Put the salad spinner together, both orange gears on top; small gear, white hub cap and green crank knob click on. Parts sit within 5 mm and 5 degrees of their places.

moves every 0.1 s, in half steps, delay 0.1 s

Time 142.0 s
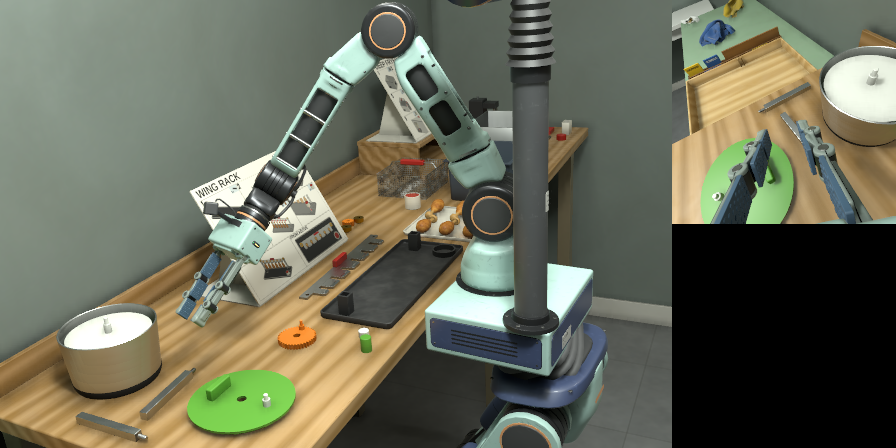C520 R426645538446564445429499570038e521533570

R554574478499476497500
R541560485501482498500
R527540493501488498500
R512516495
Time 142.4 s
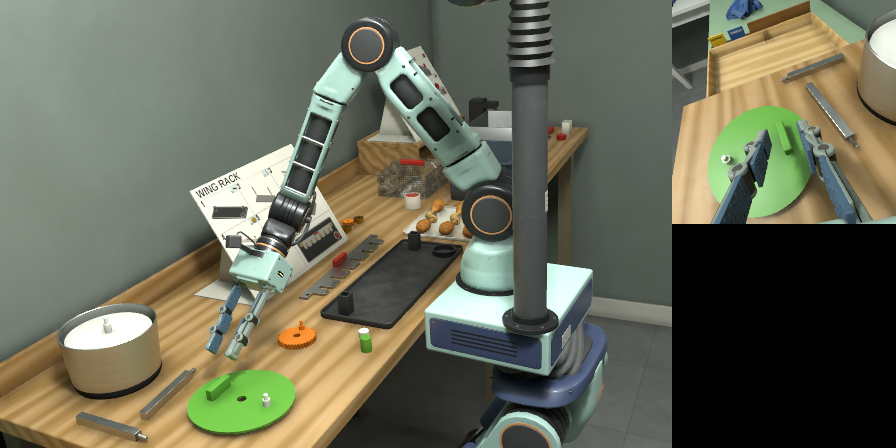C520 R436660534455565438419500558038e513539573

hold
hold
hold
R489516487
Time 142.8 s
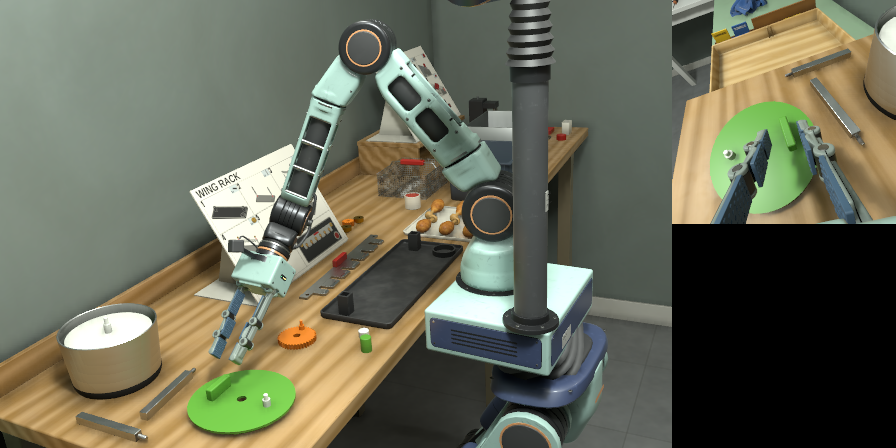C520 R437661533457565437418500557038e511540574

R480532475
R479540472
R485538478
R490534485
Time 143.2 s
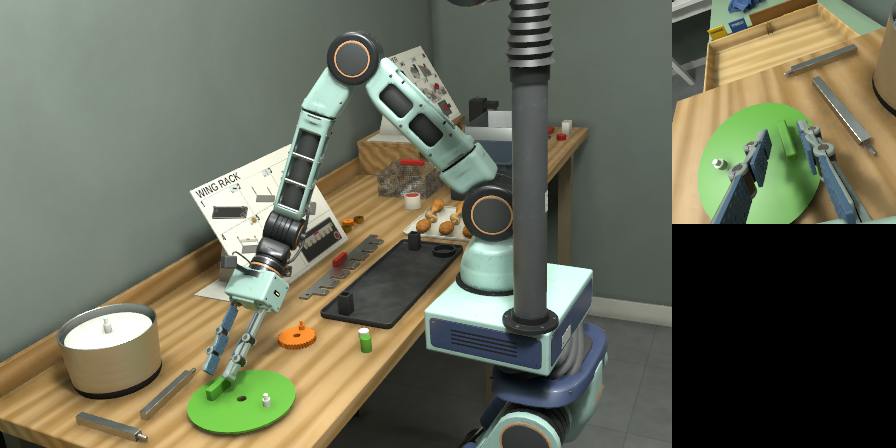C520 R434668529457565437418500557038e506544573

R493528492
R496516495
R498504499
hold
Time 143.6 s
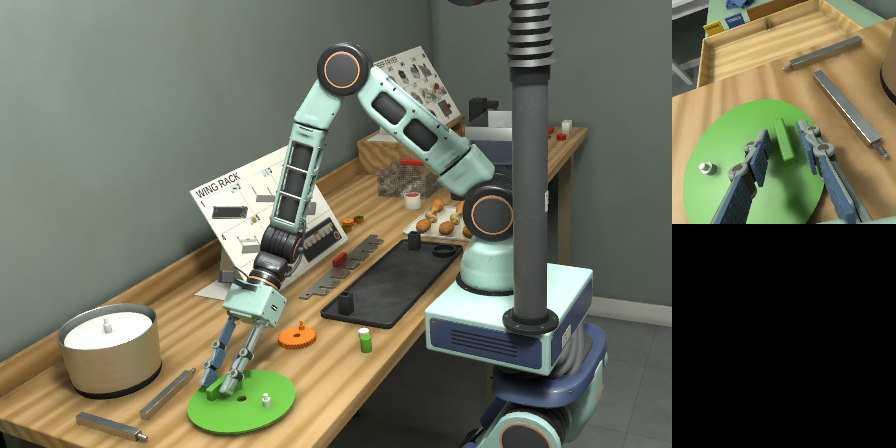C520 R432673527457565437418500557038e501548574

hold
R500500500500500500462
hold
hold
hold
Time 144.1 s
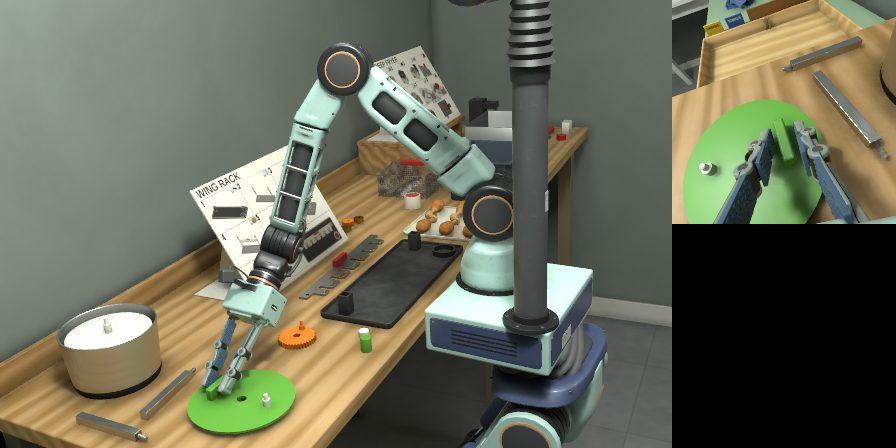C520 R432672527457565437418500557023e501548574

hold
hold
hold
hold
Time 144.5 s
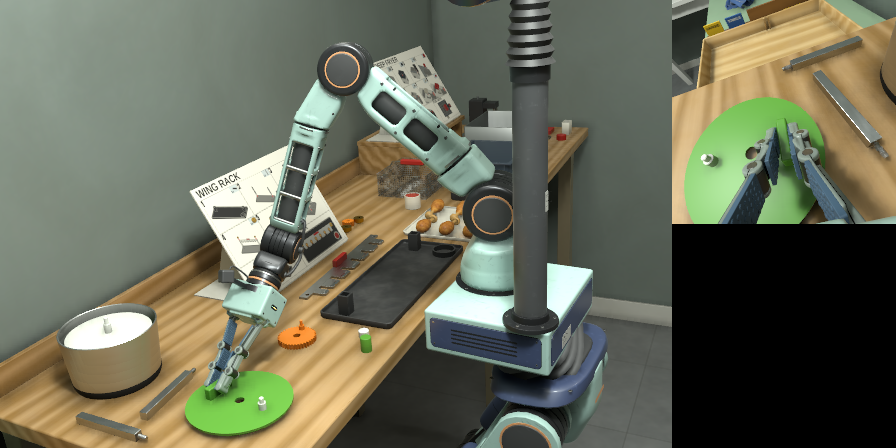C520 R432672527457565437418500557013e501548574

R501496503
R500474507
R500448516
R497428533500498500500
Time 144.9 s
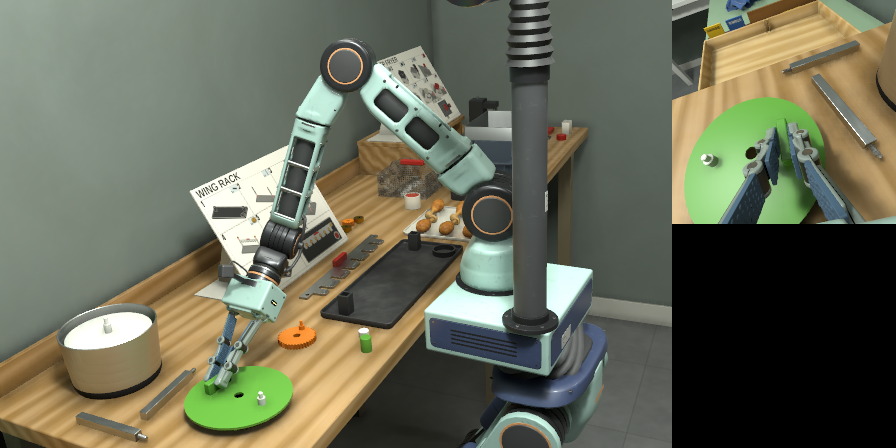C520 R432669528457565438418500557013e502547574

R493418549
R488416560
R486416561
R477420563
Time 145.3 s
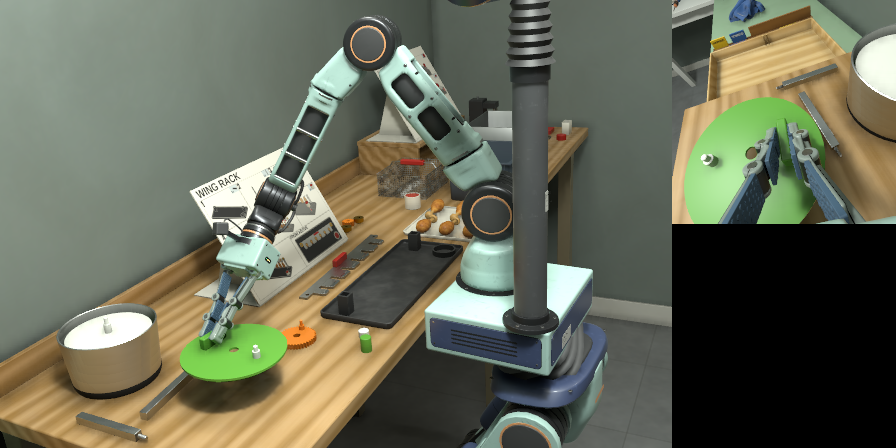C520 R430651539457565437417500556013e514538573

R471426566
R459434567
R449444568500502500500
R434462566500506500500
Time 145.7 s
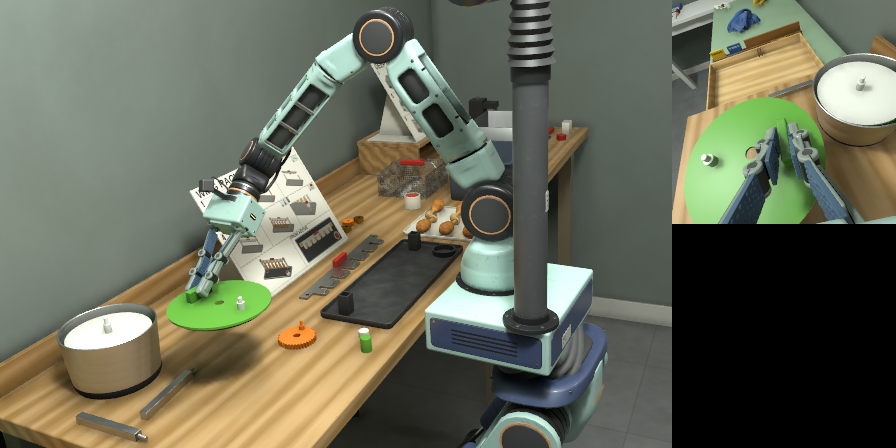C520 R421633555457565437417500556013e518536575

R425480563500508500500
R418500559499510502500
R413512558499514502500
R414524557499516502500
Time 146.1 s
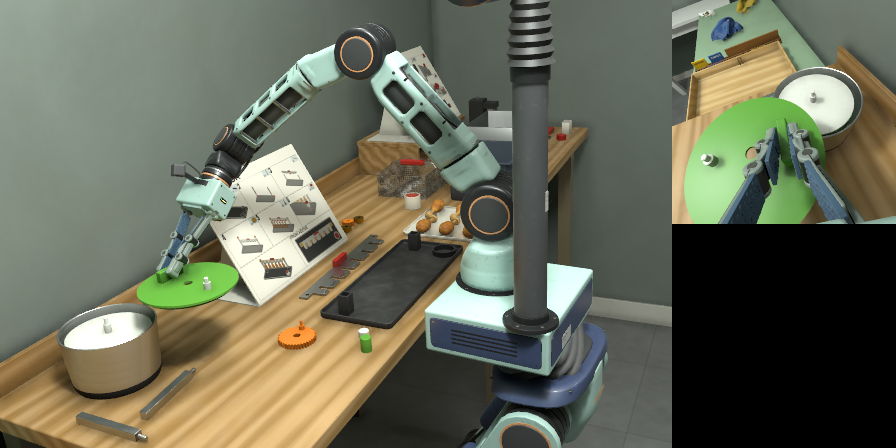C520 R406632567454565439421501561013e510542579

R419528553501518503500
R435524545501516503500
R453516533502512501500
R475508520
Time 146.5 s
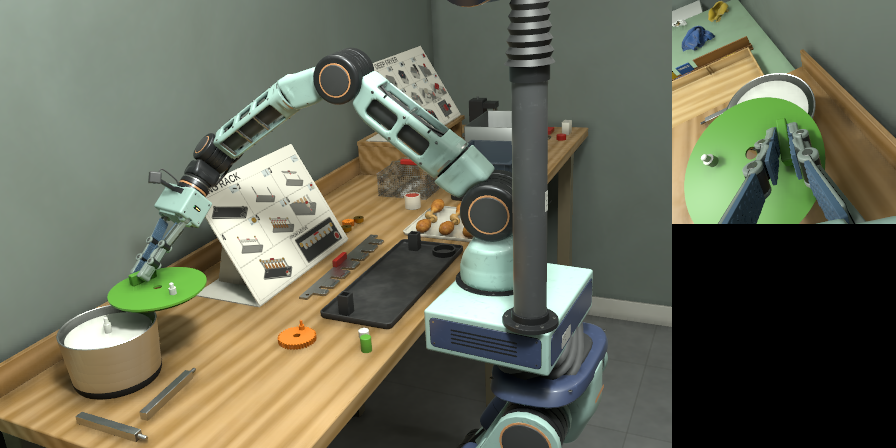C520 R390637578448565445428500569013e500553584

hold
R500498500499502502500
hold
R500500500
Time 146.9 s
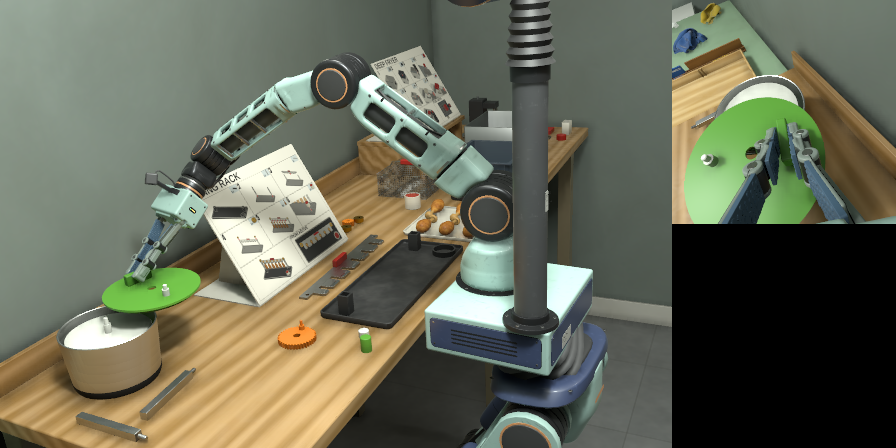C520 R388637579446565446429500571013e498555585

R498500499
R484502484e487510486
R466504467498500499500
R448506449
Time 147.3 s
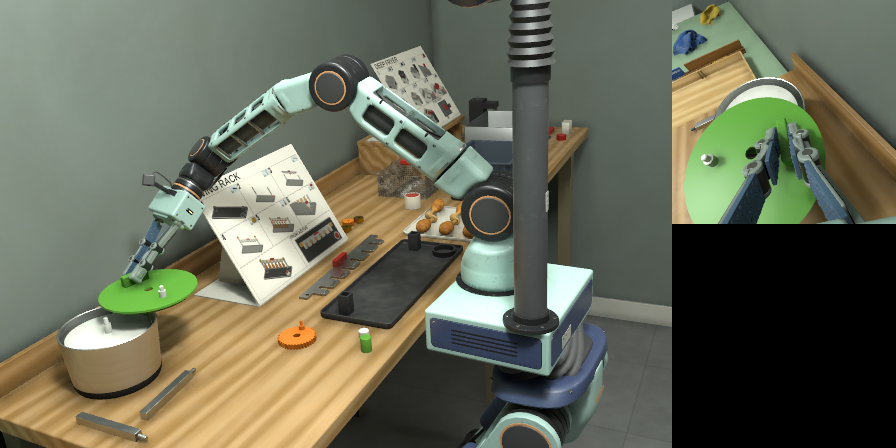C520 R386638577446564446429500570013e497556584

R438506443
R436508438501500498500
R441512443502500497500
R463516465506502494500
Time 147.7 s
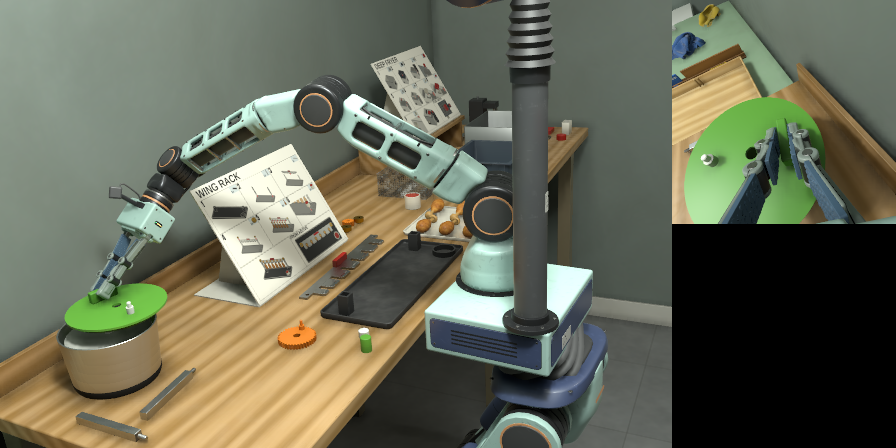C520 R372640564448566446429501570013e489564578

R486516488509502492500
R500514500
R503516502501500498500
R500512500
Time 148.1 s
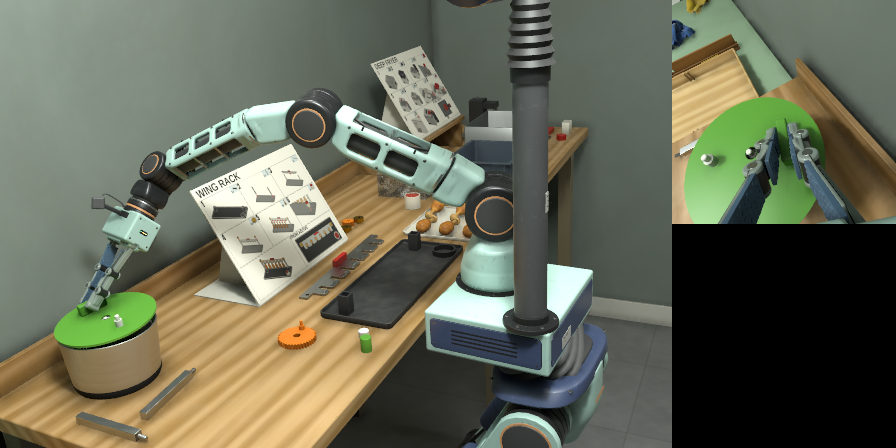C520 R369643561450570449429501571013e485569574

R498506496
R496504495500500500500
R496504495
R500506500496500502500
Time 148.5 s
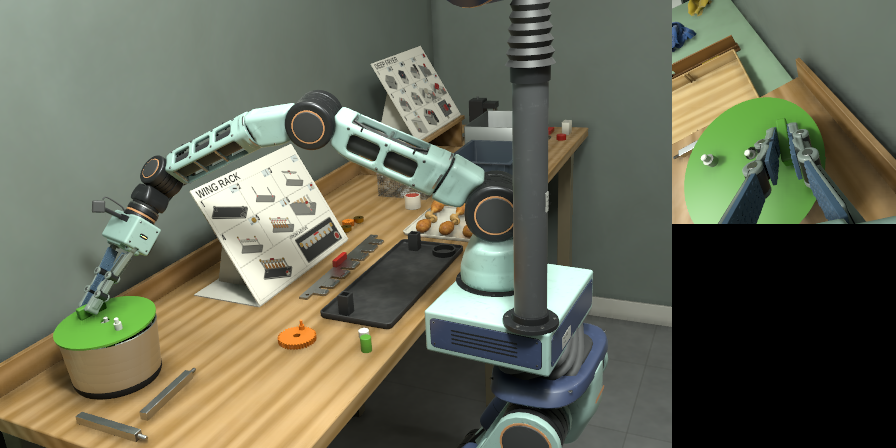C520 R369644560450569448429501571013e484570574

R503510502494500506500
R503510502494500506500
R503510502497500505500
hold
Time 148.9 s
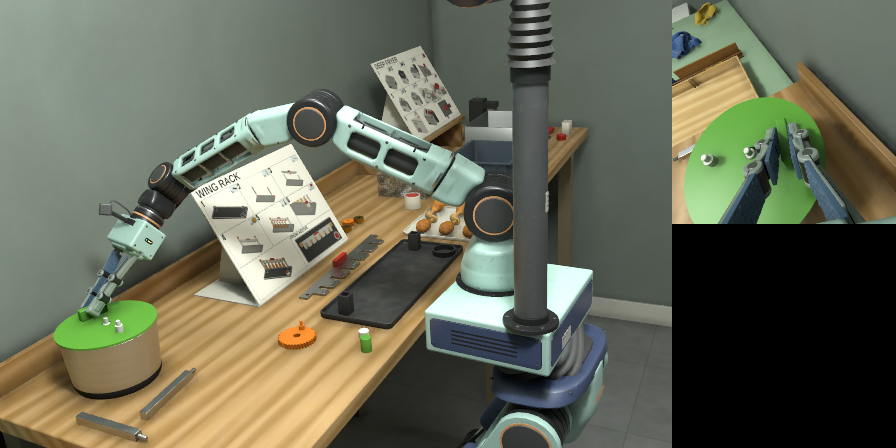C520 R369646561447564445429501570013e485569577

hold
R500506500499500497500
hold
hold
R500500500500500500500
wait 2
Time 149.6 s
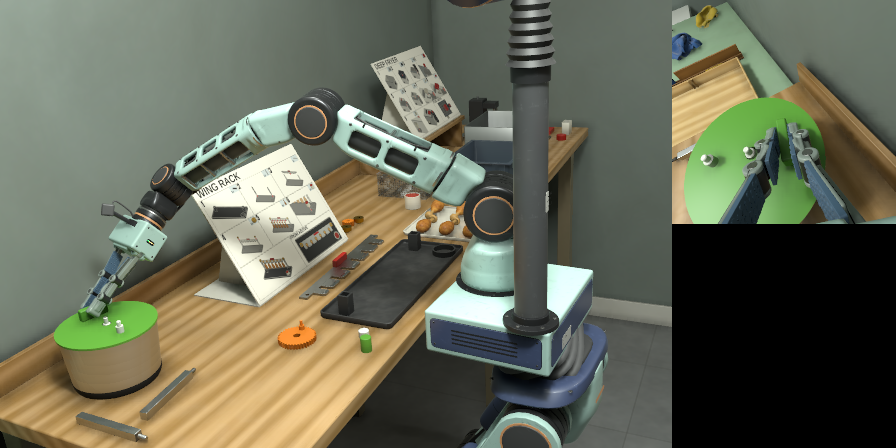C520 R369646561446564445429500571013e486569578

hold
R500502500500500500519
hold
hold
hold
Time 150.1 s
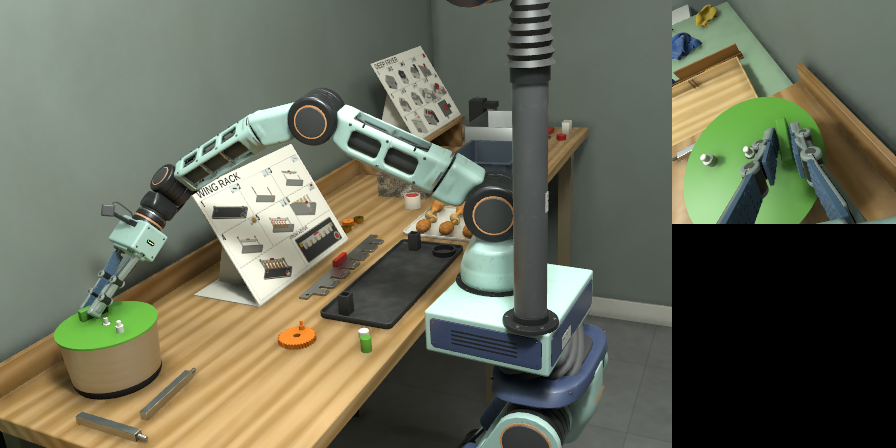C520 R369646561446564445429500570023e486569578

R499498502
R499484502501500498500
R500466500
R503460499
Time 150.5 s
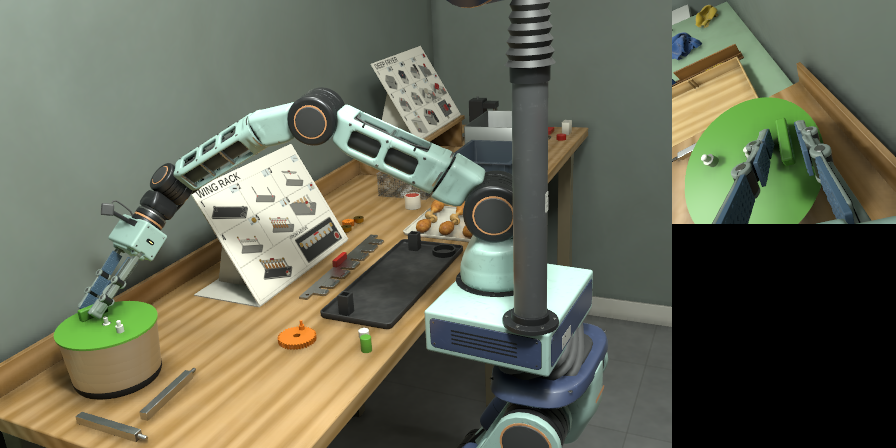C520 R369645561446564445429501571032e486569577

R504466500
R506474501498500499500
R513482501498500499520
R531482506500498500500
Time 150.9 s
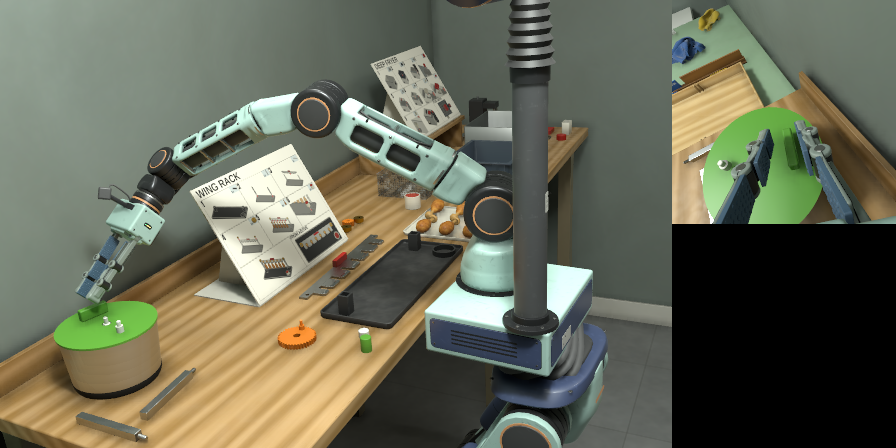C520 R370637561447564445429501570032e488565576

R549474507
R567468511501498498500
R581466512502496497500
R586464515502496497500
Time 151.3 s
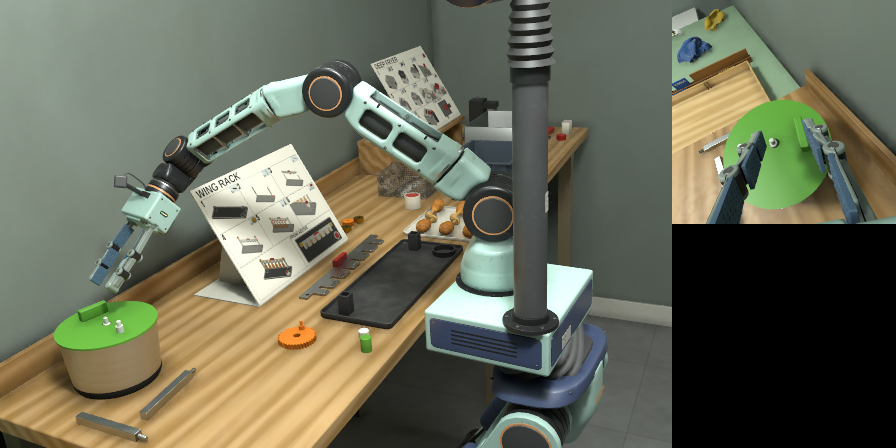C520 R383631563447565445428501570052e499551577

R584464514502498497500
R572470511502498497500
R552480509
R529490505
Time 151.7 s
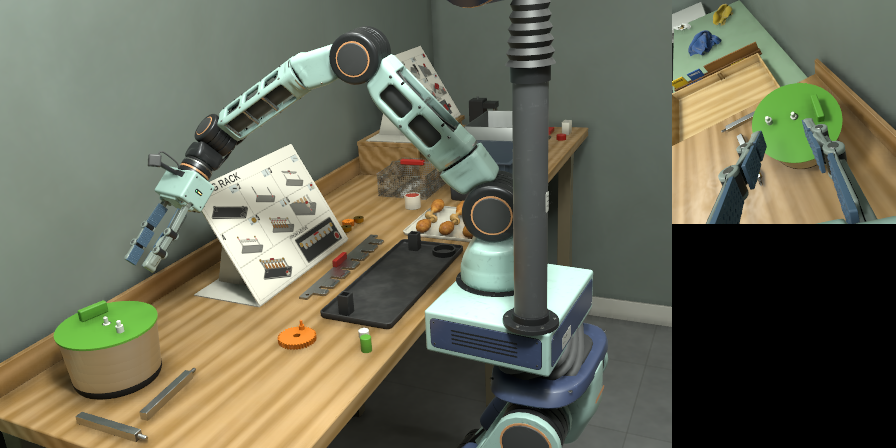C520 R398624566448566446428501569052e509542576

hold
hold
hold
R500500500
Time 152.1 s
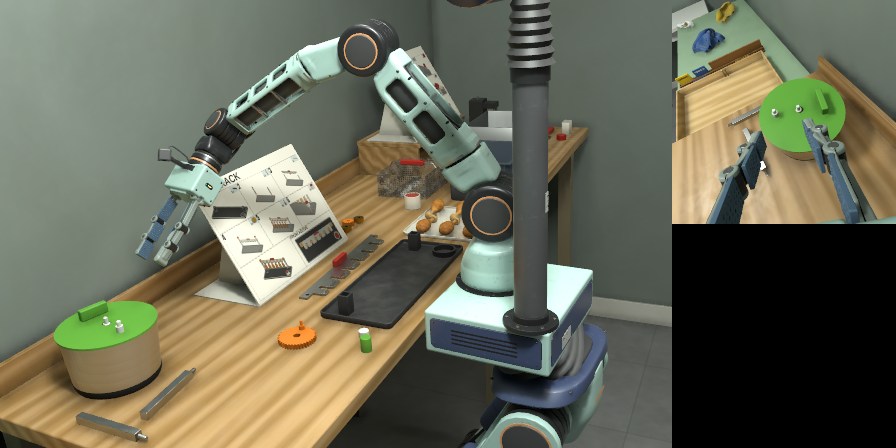C520 R402623566449567445427501569052e511540576

hold
hold
R498500499
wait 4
B500499500
B500496499
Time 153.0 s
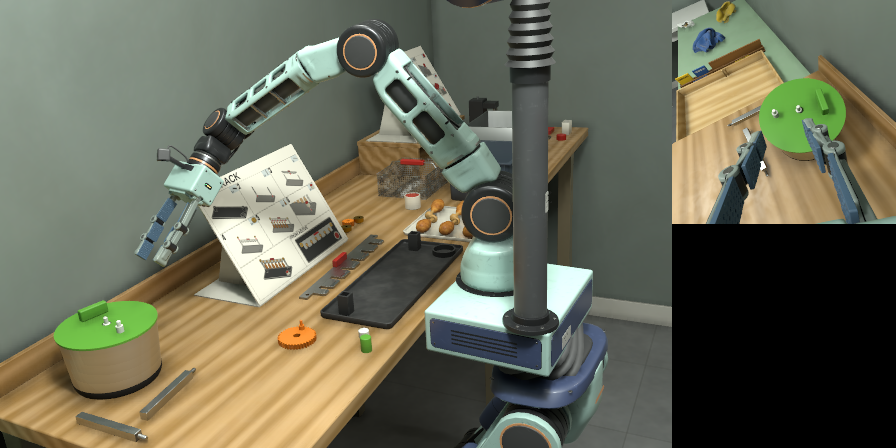C520 R402623566450567445427501569052e511540576

B500494499
B500492499
B500490499
B500488498
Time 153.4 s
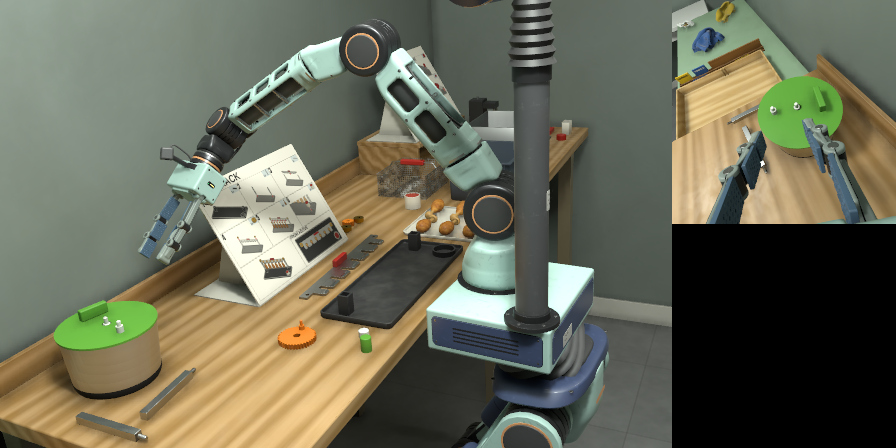C520 R403623569449567445427501569052e513540578

B500487498
B500485498
B500483497
B499481497
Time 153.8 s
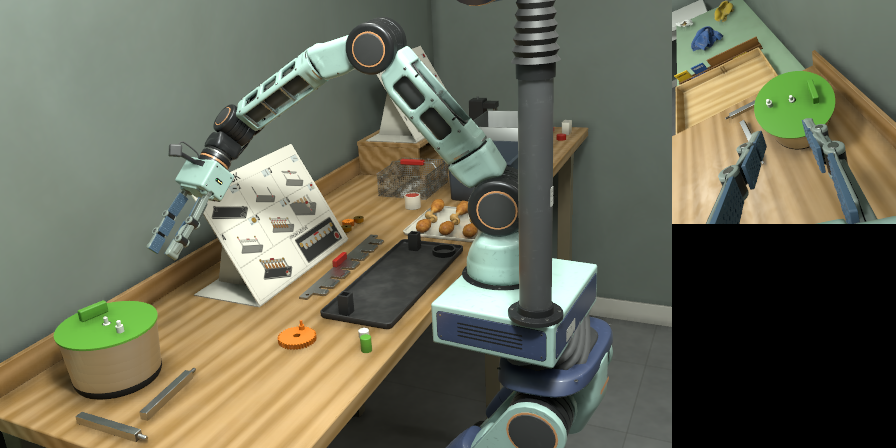C520 R406623574449567446428501569052e516540583

B499479497
B500477496
B500475496
B500474496
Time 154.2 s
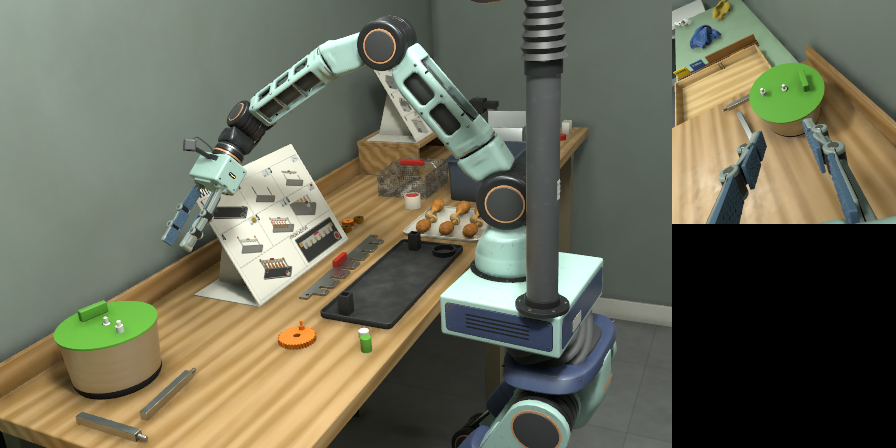C520 R412623584448567446429501570052e521540591

B499472496
B499471495
B500469495
B500468495
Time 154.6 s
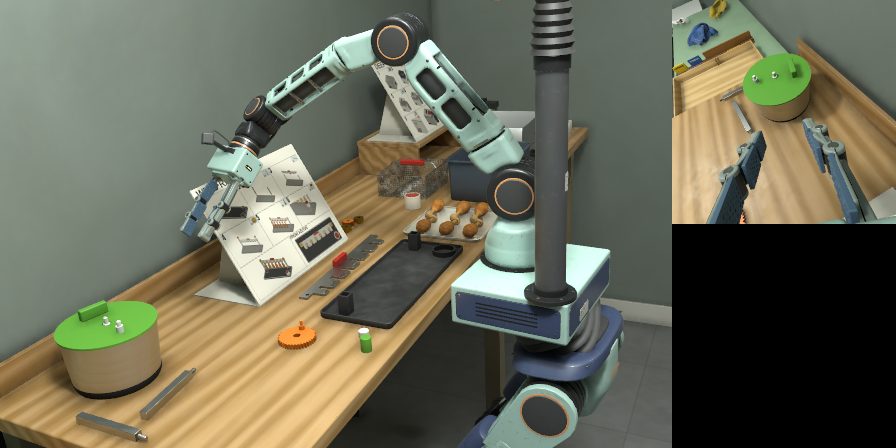C520 R419623596448567447430501571052e529540602

B500467495
B499466495
B499465495
B499464494
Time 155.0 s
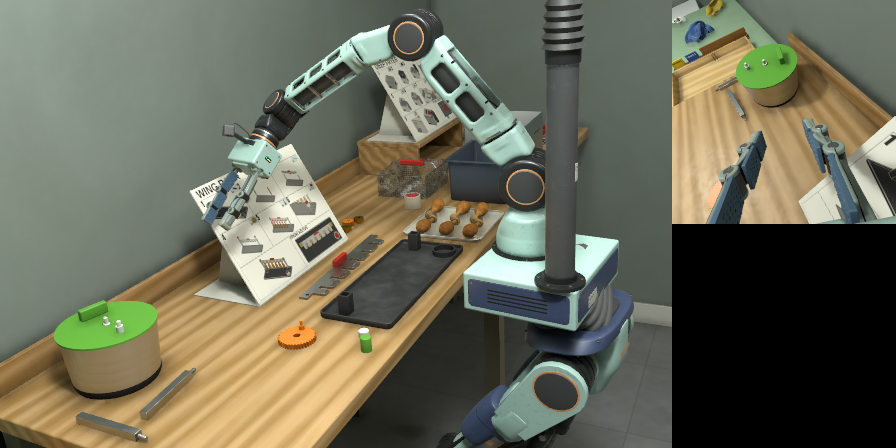C520 R427623611447567448431501572052e537540615

B500463494
B500462494
B500462494
B499461494
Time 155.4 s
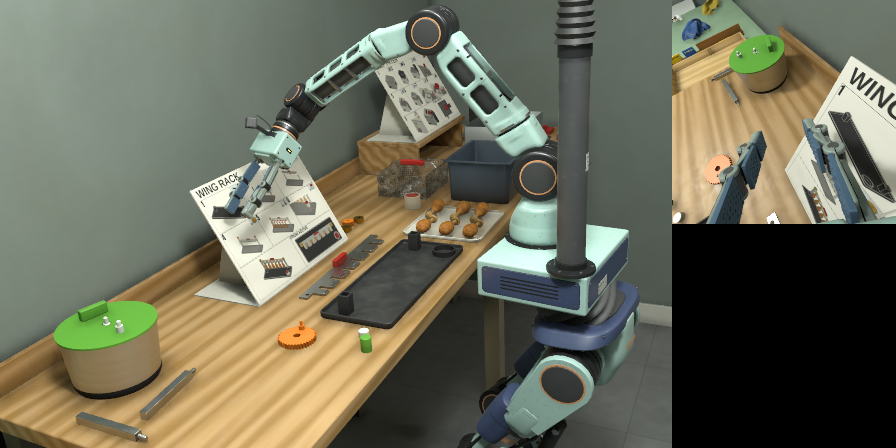C520 R439623629446567449432501573052e550540632

B499461494
B499461494
B499460494
B500460494
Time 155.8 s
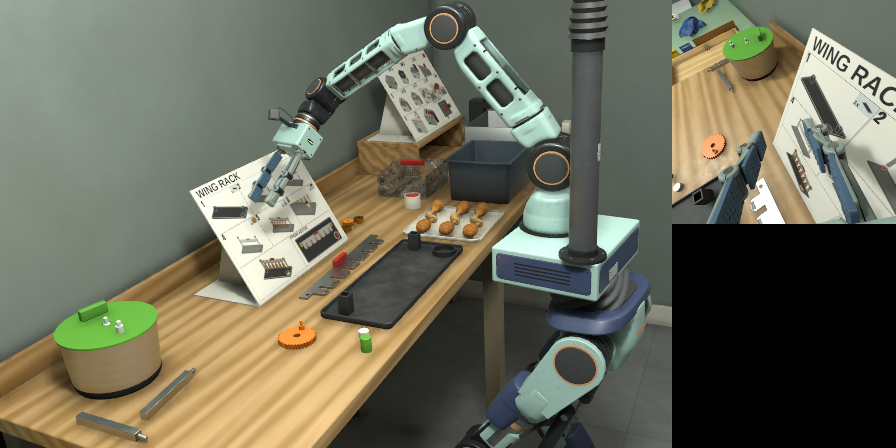C520 R448623643445567450433501575052e558540643

B500460493
B499460493
B499460494
B499460494
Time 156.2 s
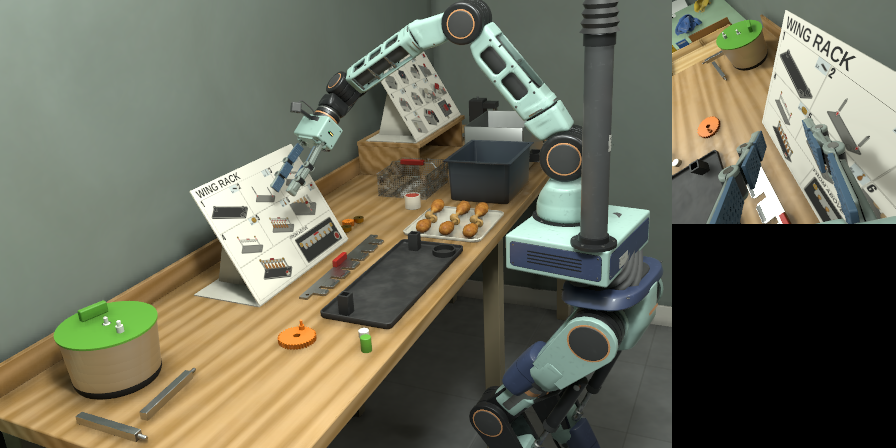C520 R460623661444567451435501576052e570540658

B500461494
B500461494
B499461494
B499463494
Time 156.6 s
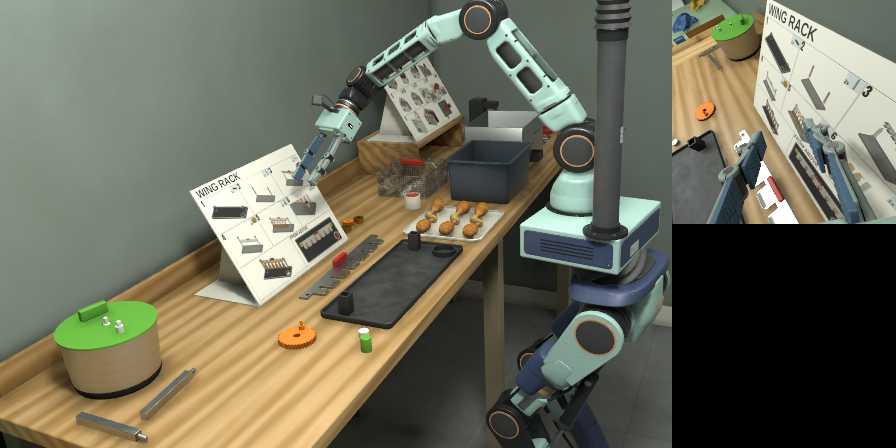C520 R472623677443567452436501577052e582540673

B500464494
B500465494
B499465495
B499466495
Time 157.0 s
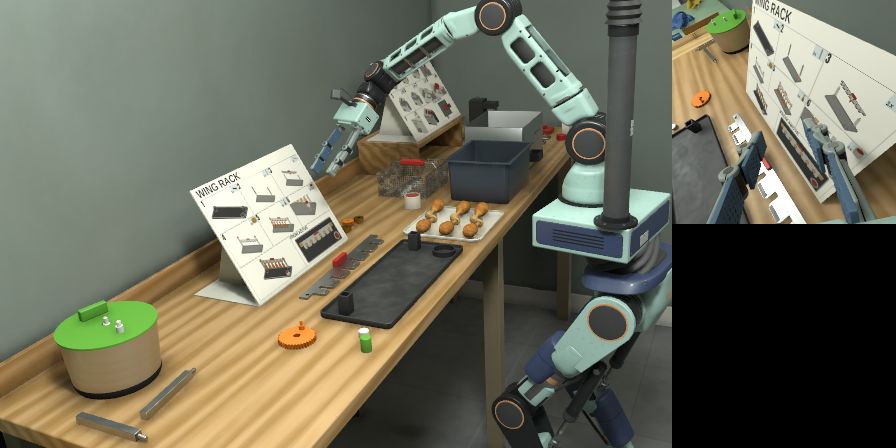C520 R483623693442567453438501578052e593540686

B500468495
B500469495
B500470495
B499471496
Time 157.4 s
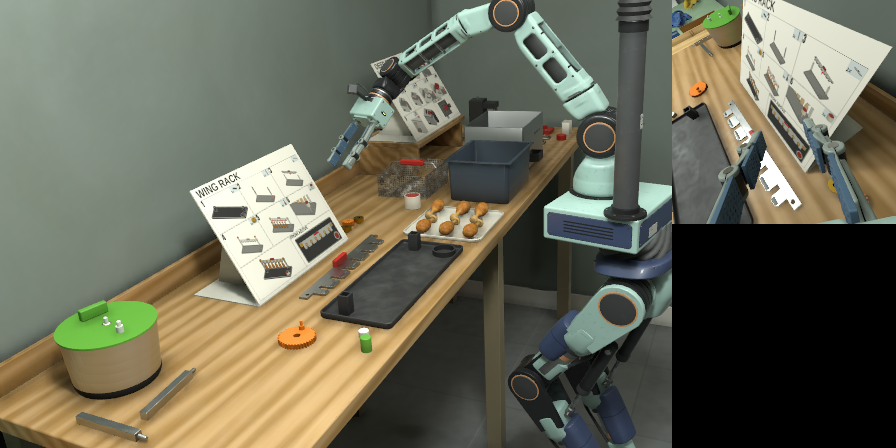C520 R494623707442567454439501579052e605540701

B499473496
B500475496
B500477496
B500478497
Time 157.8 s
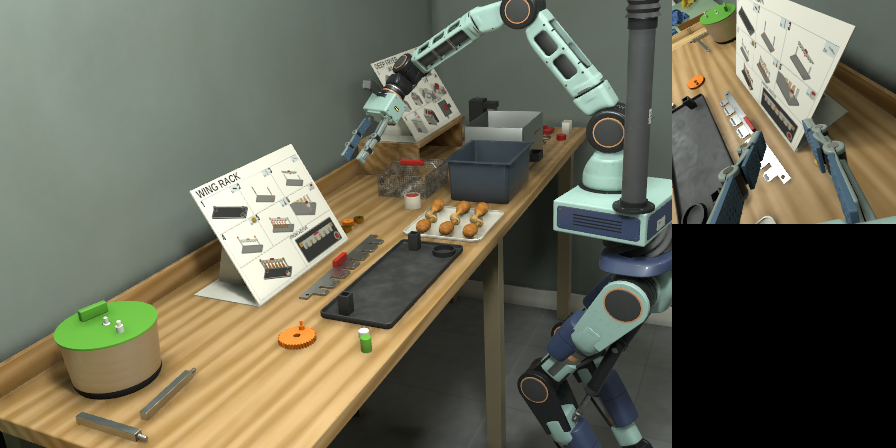C520 R502623717441567455440501580052e611540708

B500479497
B500481497
B499484497
B499486498
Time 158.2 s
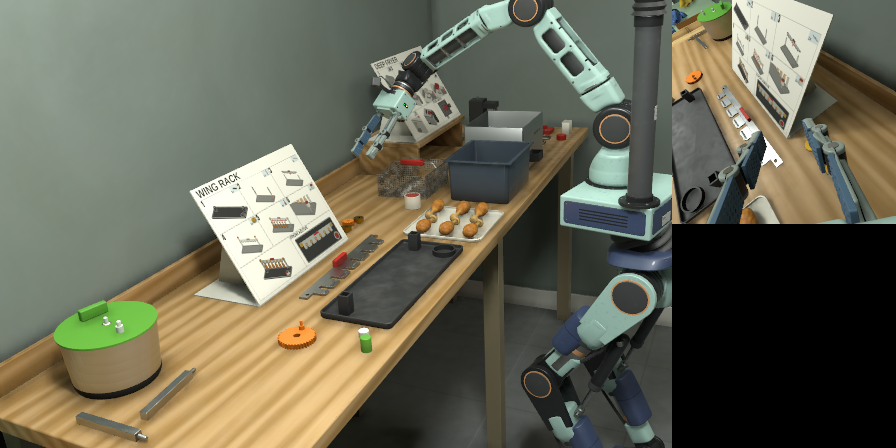C520 R508623725441567455441501581052e618540715

B500487498
B500489498
B500491498
B500493499
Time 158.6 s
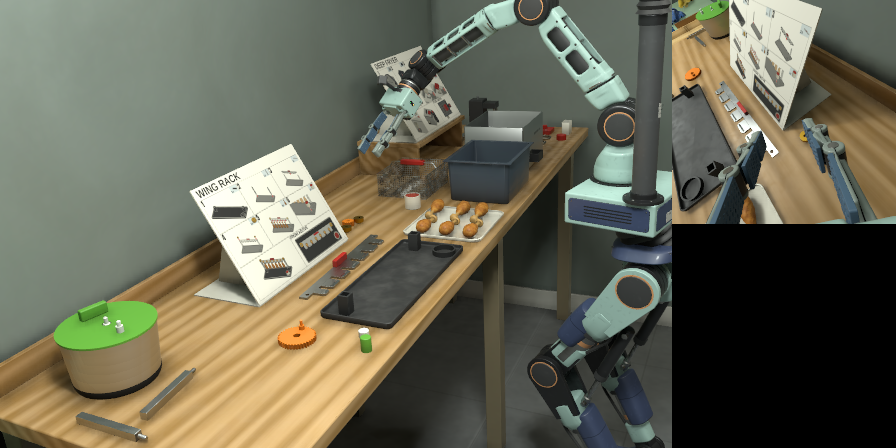C520 R513623731440567456441501581052e623540720

B500495500
hold
hold
hold
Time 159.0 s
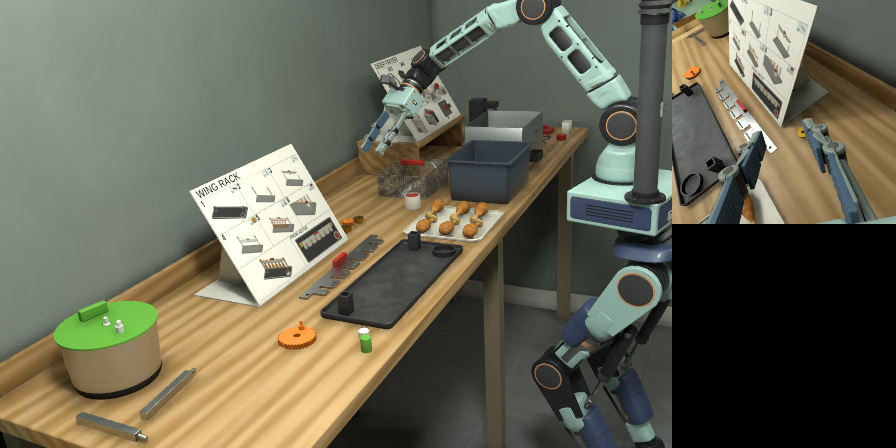C520 R514623732440567456441501581052e624540721

hold
R490522506500498500500
R479546513501496498500
R470570520501494498500
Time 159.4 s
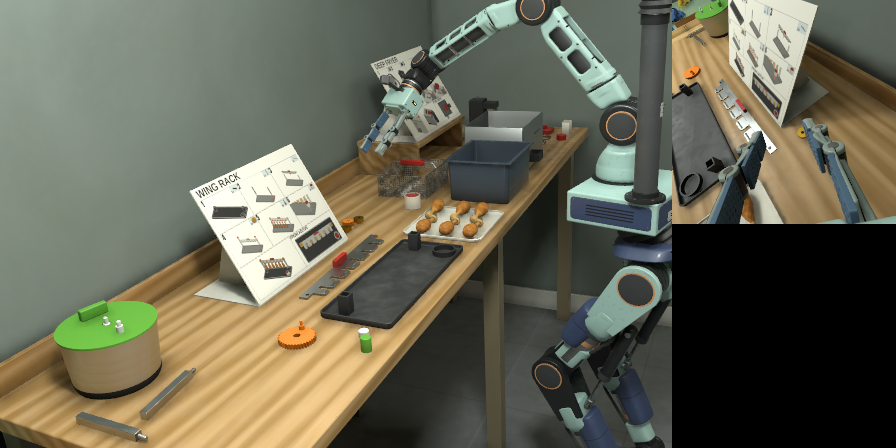C520 R513626733441567455440501580052e620544723

R468582523503494499500
R468588523503496499500
R466588522503496499500
R466590522503496499500
